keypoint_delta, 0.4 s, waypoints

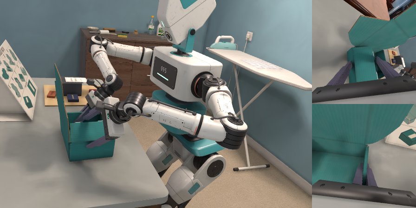R -279 604 1163, -59 76 -26, -40 0 92, 9. L -171 514 959, -59 67 45, -29 -70 66, 96. Base. Camera 625, 5 37 93, 99 -14 0

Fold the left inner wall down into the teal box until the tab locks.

R501500500498500503501500495 L497503527494547454498494443 B500500500
